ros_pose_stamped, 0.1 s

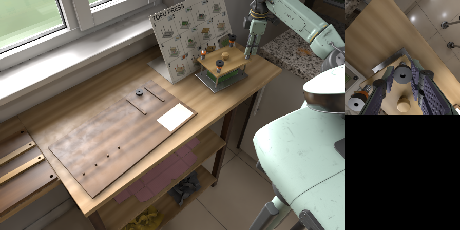R 711 -212 156, 0 0 -100, -90 43 0, 29. Base. Camera -40 484 864, 59 -27 -76, -41 -91 1
pose: {position: {x: 0.7105, y: -0.2120, z: 0.1562}, orientation: {x: 0.535, y: -0.845, z: 0.001, w: 0.001}}
gripper: {position: 0.0285}
base: {forward: 0.0000, left: 0.0000, turn_left: 0.000}

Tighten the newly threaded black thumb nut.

pose: {position: {x: 0.7113, y: -0.2110, z: 0.1562}, orientation: {x: 0.530, y: -0.848, z: 0.001, w: 0.001}}
gripper: {position: 0.0209}
base: {forward: 0.0000, left: 0.0002, turn_left: 0.000}
